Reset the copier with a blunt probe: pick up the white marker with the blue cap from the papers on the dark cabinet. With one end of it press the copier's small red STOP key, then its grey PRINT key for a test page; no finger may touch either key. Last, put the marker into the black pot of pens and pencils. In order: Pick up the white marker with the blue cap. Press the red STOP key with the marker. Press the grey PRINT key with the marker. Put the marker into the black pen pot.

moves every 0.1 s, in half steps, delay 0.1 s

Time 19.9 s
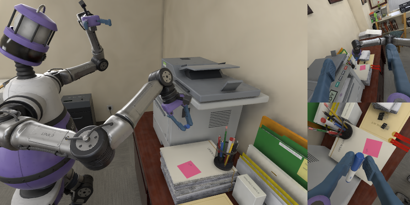C525 R528587392552584487421541455019e456572340 L430498468557514419418514445100e398560552

R459384525455482473500e487390512
R458386532454482470500e475378513
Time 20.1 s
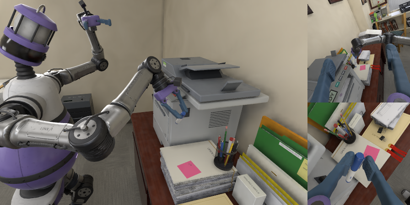C525 R524578394559578480427541445019e455564341 L430498468557514419418514445100e398560552

R457390539453480469500e469384520
R460400550454476467500e470406527
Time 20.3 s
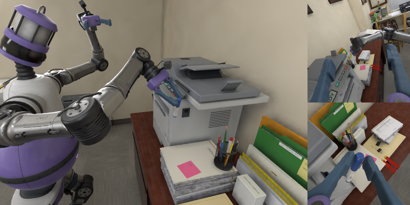C525 R518562398572563469438537431019e453551343 L430498468557514419418514445100e398560552

R465412566457474464500e475430534
R472432582460470461500e477440541
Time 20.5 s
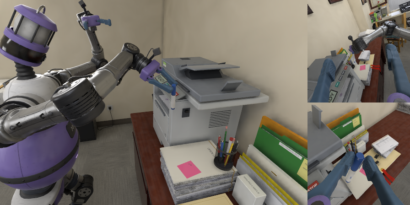C525 R514551403581547466449531420019e449540346 L430498468557514419418514445100e398560552

R477452595464468460500e480452544
R484474596470468462500e491474543
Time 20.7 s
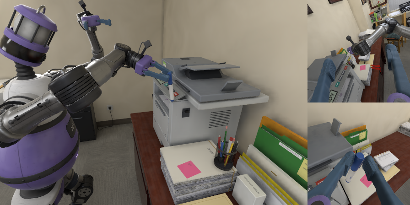C525 R511543412591529470462524410019e447533350 L430498468557514419418514445100e398560552

R491494588477472469500
R499510567486478480500
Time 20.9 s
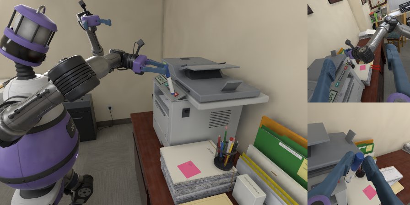C525 R509540420596516476473518405019e446530355 L430498468557514419418514445100e398560552

R504518544492486488500
R503514521497492495500
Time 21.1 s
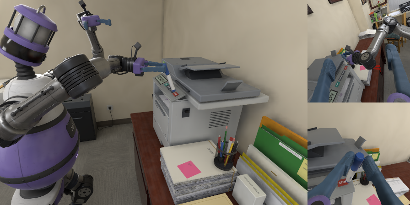C525 R508540431599503486486512402019e446530359 L430498468557514419418514445100e398560552

hold
hold
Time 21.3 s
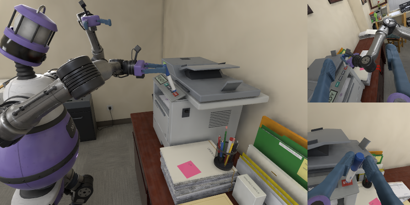C525 R509542434599500489489511401019e447531361 L430498468557514419418514445100e398560552

hold
R504510501
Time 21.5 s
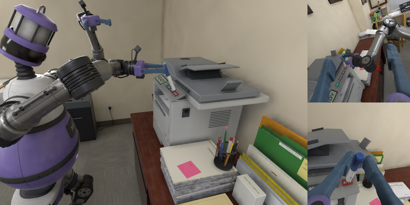C525 R509542434599500489490511401019e447531360 L430498468557514419418514445100e398560552

R507518504
R507520504499500499500e500500508
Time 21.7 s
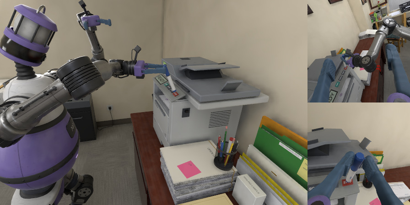C525 R509543434599500489489511401019e447532360 L430498468557514419418514445100e398560552

R506518503e495492509
R504514501e495492506
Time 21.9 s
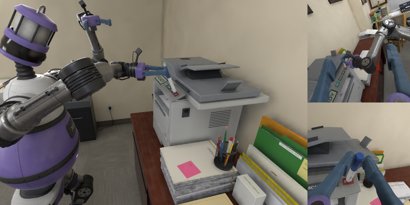C525 R510545434599500489489511401019e447532361 L430498468557514419418514445100e398560552

R504510501e495492506
R507510501
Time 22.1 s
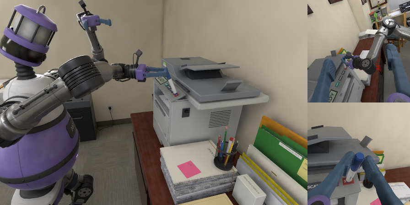C525 R510546434599499489490511401019e447531362 L430498468557514419418514445100e398560552

hold
R500500500500500503500
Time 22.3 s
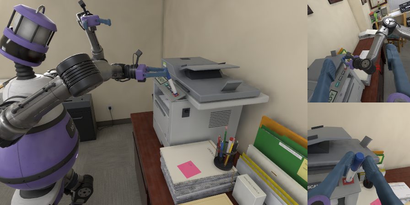C525 R510546434599499489490511401019e446530362 L430498468557514419418514445100e398560552

R494488500
R490478505
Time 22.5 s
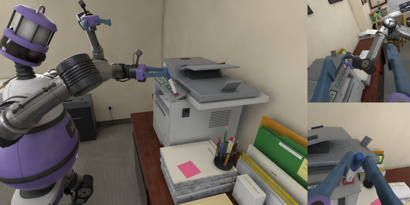C525 R510546434599499489490511401019e446530362 L430498468557514419418514445100e398560552

R485476514
R483482525
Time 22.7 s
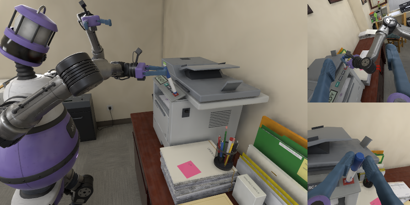C525 R509544435599500489489511401019e446529362 L430498468557514419418514445100e398560552

R486490533
R491496537
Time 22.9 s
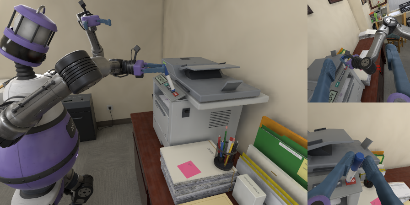C525 R507542437599500489489511401019e445528365 L430498468557514419418514445100e398560552

R493502534
R497508524
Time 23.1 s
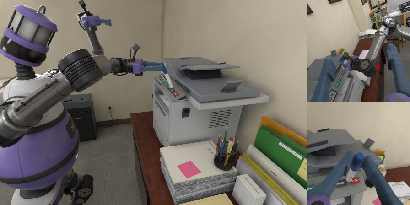C525 R506541441599500489489511401019e445528368 L430498468557514419418514445100e398560552

R501512517
R505516510
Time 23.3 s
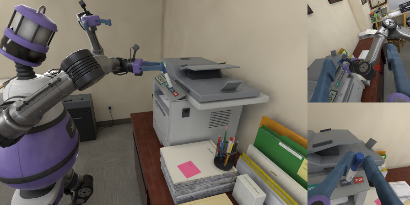C525 R506542444599500489489511401019e445529371 L430498468557514419418514445100e398560552

R509518505
R509518502e502502507
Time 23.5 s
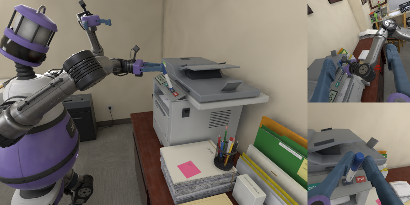C525 R506544446599500489489511401019e445530373 L430498468557514419418514445100e398560552

R506516503
R504510501
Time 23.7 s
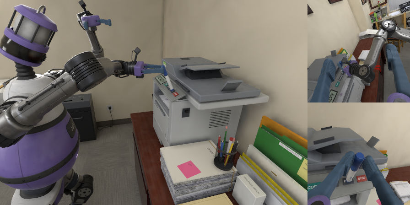C525 R507546446599500489489511401019e446530373 L430498468557514419418514445100e398560552

R504510501
R506512500
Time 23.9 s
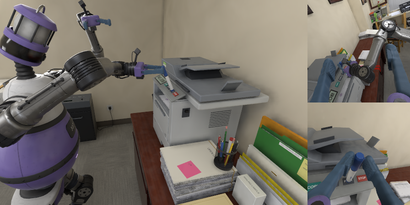C525 R507546446599499489489511401019e446530374 L430498468557514419418514445100e398560552

R504510501
R500500500
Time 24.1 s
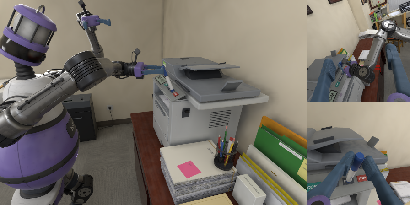C525 R507546446599499489489511401019e446530374 L430498468557514419418514445100e398560552

R496488499
R493476496
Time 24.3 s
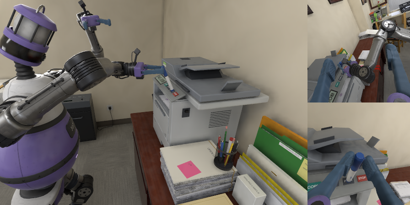C525 R507546446599499489489511401019e446530374 L430498468557514419418514445100e398560552

R490472496
R491482498
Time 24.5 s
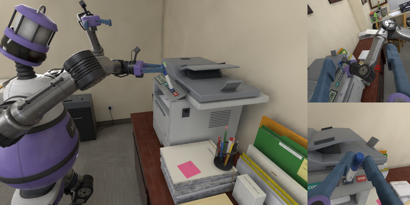C525 R506544446599500489489511401019e445529373 L430498468557514419418514445100e398560552

hold
hold
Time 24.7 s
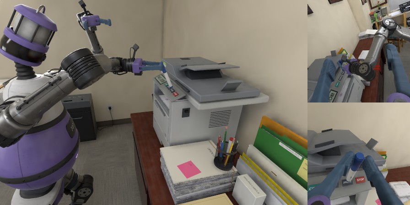C525 R505542445599500489489511401019e444528372 L430498468557514419418514445100e398560552

hold
R506494478500500503500
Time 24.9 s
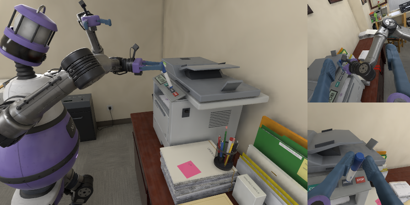C525 R505542445599500489489511401019e444528372 L430498468557514419418514445100e398560552

R514488451499500507500
R527488422499498510500
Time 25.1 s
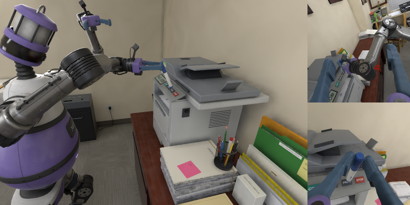C525 R506541444599501489489511401019e445528371 L430498468557514419418514445100e398560552

R538494403501498511500e496500405
R546502394501500511500e493508400
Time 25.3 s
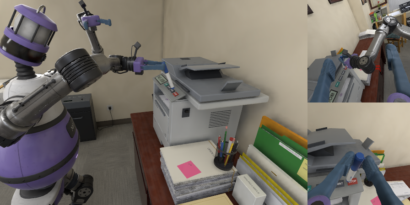C525 R509540436599504490489510401019e445527362 L430498468557514419418514445100e398560552

R551508392501500511500e492516401
R558514396499500513500e491524408
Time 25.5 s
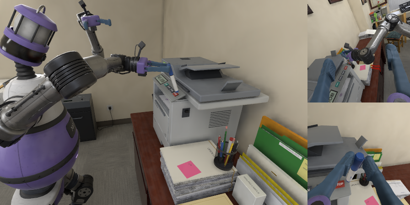C525 R514540424599509490489510401019e444528351 L430498468557514419418514445100e398560552

R565518400501498514500e490528421
R573524410501498514500e494532435
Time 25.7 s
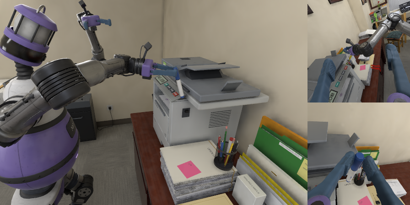C525 R520541412599513490489509401019e443530341 L430498468557514419418514445100e398560552

R580530419502498513500e497532452
R590538430501498511500e506532473
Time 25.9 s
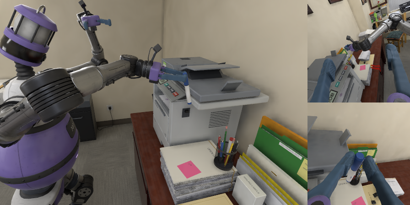C525 R528544402598519491489509401019e442534333 L430498468557514419418514445100e398560552

R596544441502498510500e512532489
R598548453502498510500
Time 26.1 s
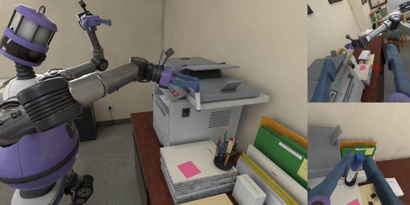C525 R538548394597524492490509401019e442538330 L430498468557514419418514445100e398560552

R597550463500498508500
R588550474500498506500
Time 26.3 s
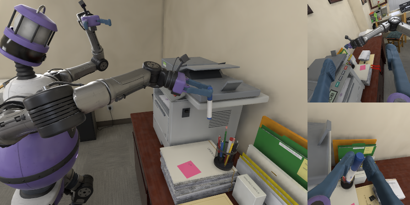C525 R549553388596527493490510401019e445541331 L430498468557514419418514445100e398560552

R573546482502500504500
R551540491
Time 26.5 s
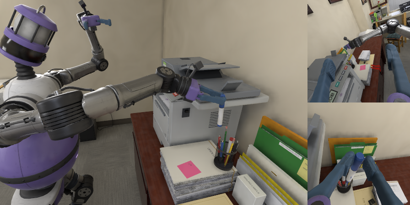C525 R559559385595530493490509401019e448545334 L430498468557514419418514445100e398560552

R531532498
R514518502500498500500
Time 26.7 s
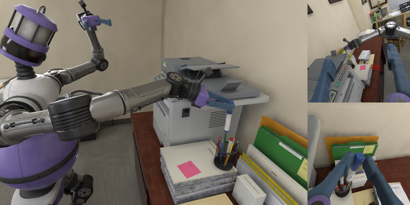C525 R565563383595531493489510401019e450548337 L430498468557514419418514445100e398560552

R504506501
hold
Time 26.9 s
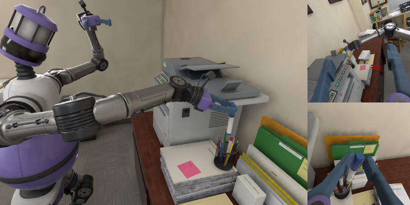C525 R567566383595531494490510401019e451549338 L430498468557514419418514445100e398560552

hold
R503522505500504500500
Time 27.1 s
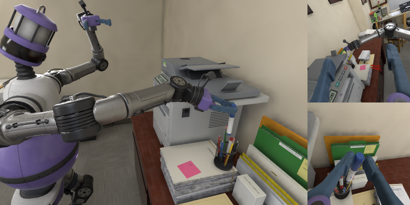C525 R567566383595531494490510401019e451549338 L430498468557514419418514445100e398560552

R506546508501506499500e509512516
R508564509501506499500
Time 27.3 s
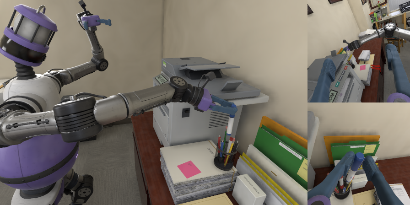C525 R567567384595531493489510401019e451550339 L430498468557514419418514445100e398560552

R506570508
R506574508
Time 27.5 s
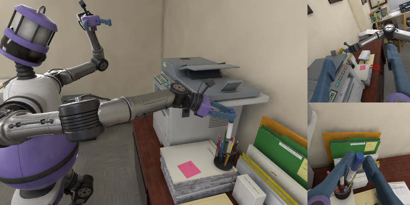C525 R568574385595531491487510401019e453552340 L430498468557514419418514445100e398560552

R508574509
R508570509
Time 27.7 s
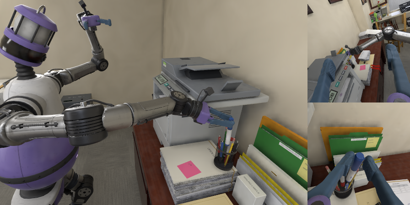C525 R569583385595531491487511401019e454556341 L430498468557514419418514445100e398560552

R506564508e509524516
R506554505e506520514
